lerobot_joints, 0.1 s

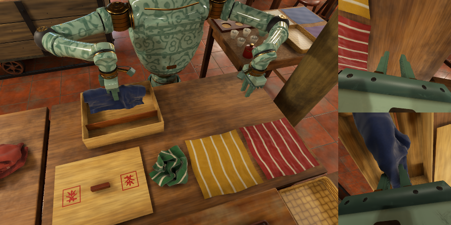R joints 96 75 -79 127 133 -118 4, 392 -327 169, 1 0 -100, 100 -4 1, 20. L joints 94 51 -81 104 126 -116 1, 501 252 144, 0 0 -100, -100 1 0, 28. Torso joints 269. Base. Camera 1003 -285 813, -57 19 -80, 28 96 3
{"right_j1.pos": 96.4, "right_j2.pos": 75.1, "right_j3.pos": -79.4, "right_j4.pos": 127.4, "right_j5.pos": 132.7, "right_j6.pos": -117.8, "right_j7.pos": 4.4, "right_grip.pos": 19, "left_j1.pos": 94.3, "left_j2.pos": 50.6, "left_j3.pos": -81.1, "left_j4.pos": 103.8, "left_j5.pos": 126.2, "left_j6.pos": -116.3, "left_j7.pos": 1.3, "left_grip.pos": 25, "t1.pos": 269.2, "forward.pos": 0.0, "left.pos": 0.0, "turn_left.pos": 0.0}

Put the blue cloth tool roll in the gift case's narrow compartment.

{"right_j1.pos": 94.1, "right_j2.pos": 75.0, "right_j3.pos": -79.5, "right_j4.pos": 126.9, "right_j5.pos": 129.1, "right_j6.pos": -115.1, "right_j7.pos": 3.4, "right_grip.pos": 9, "left_j1.pos": 94.2, "left_j2.pos": 50.5, "left_j3.pos": -81.1, "left_j4.pos": 103.6, "left_j5.pos": 126.2, "left_j6.pos": -116.4, "left_j7.pos": 1.3, "left_grip.pos": 25, "t1.pos": 269.2, "forward.pos": 0.0, "left.pos": 0.0, "turn_left.pos": 0.0}
